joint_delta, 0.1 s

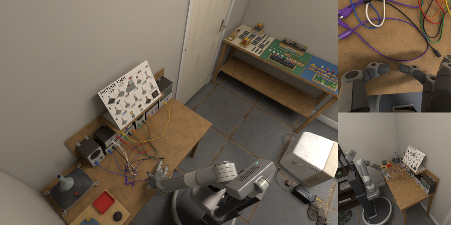R joints -103 15 -55 133 -45 36 158, 424 246 21, 50 -18 -85, 0 -98 21, 21, tips 0 -24 158, 30 123 159, 0 20 161, -30 122 160. Torso joints 533. Camera 117 593 1460, 33 -49 -81, -77 -63 7

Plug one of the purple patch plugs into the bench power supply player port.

R524445537489444567497501t500501500i500502498m500501500r500504496
